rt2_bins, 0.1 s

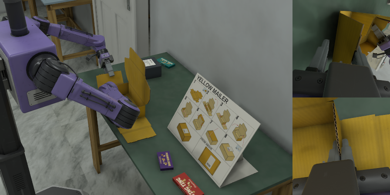R 471 -91 23, 54 -9 -83, -15 -99 1, 6. L 527 241 68, -7 -76 -65, -12 -64 76, 50. Base. Camera -231 -1333 1091, 44 70 -56, 84 -54 -1

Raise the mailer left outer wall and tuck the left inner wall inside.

0 128 128 128 128 128 128 255 128 135 128 129 129 128 120 128 128 128
